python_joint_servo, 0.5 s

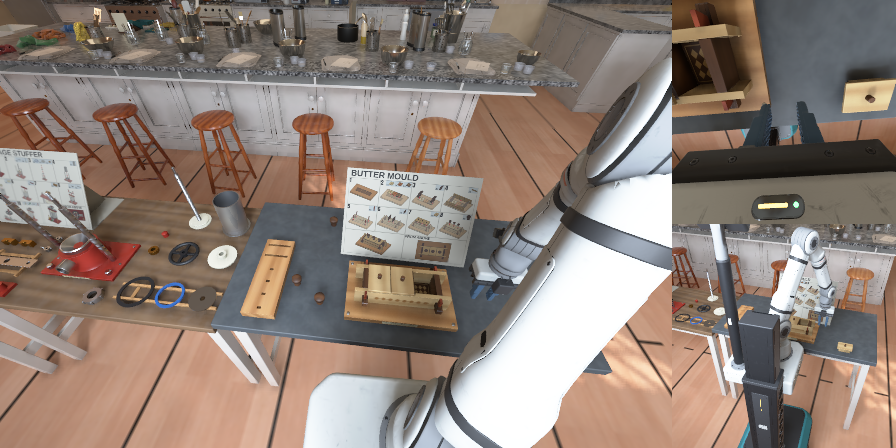R joints 31 20 132 1 28 -29, 384 -193 933, 0 1 -100, -4 -100 -1, 30. Torso joints 531. Base. Camera 4 157 1563, 69 6 -72, 8 -100 0
arm.servo_j([0.540, 0.345, 2.307, 0.012, 0.494, -0.510])
arm.gripper.move(0.030)
torso.move(0.531)
base.move(0.000, 0.000, 0.000)

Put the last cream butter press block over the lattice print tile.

arm.servo_j([0.814, 0.436, 2.169, -0.006, 0.539, -0.769])
